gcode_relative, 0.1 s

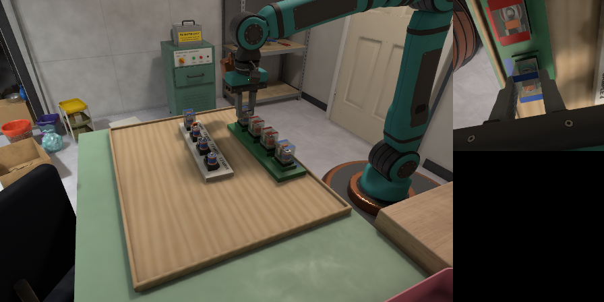R 677 84 914, 0 0 -100, 95 30 0, 29. Camera 816 833 1263, -9 -84 -54, -99 11 0

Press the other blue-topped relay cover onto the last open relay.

G91 G1 X-0.1 Y0.0 Z-3.4 A0.0 B0.0 C0.0 S19.2
